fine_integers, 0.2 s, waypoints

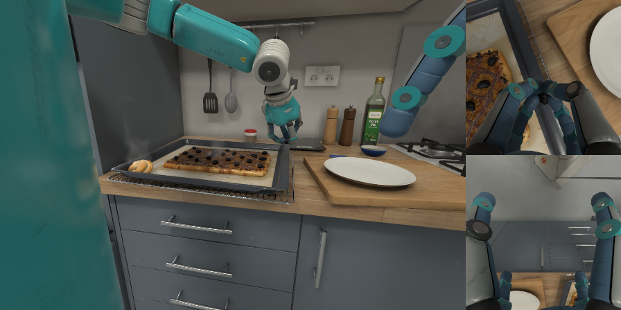R 285 55 216, 0 0 -100, 0 100 0, 126, tips 0 -73 123, 72 0 123, 0 72 123, -72 0 123. L 559 450 116, 55 21 -81, 79 -46 41, 11, tips 0 8 123, 7 0 123, 0 -16 123, -16 0 123. Camera 128 78 233, 53 79 -29, 83 -56 0
28521,5507,21638,12,-31394,0,12610,0,-7254,12323,7235,0,12329,0,7235,12329,-7235,0,12329,55868,45006,11603,24129,15593,9028,1058,0,773,12273,699,0,12338,0,-1625,12278,-1576,0,12277

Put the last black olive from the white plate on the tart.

28501,5508,21621,12,-31409,1,12610,0,-7253,12323,7235,0,12329,0,7235,12329,-7235,0,12329,52908,49593,11330,23691,17268,8619,0,0,580,12196,491,0,12204,0,-1406,12175,-1369,0,12181
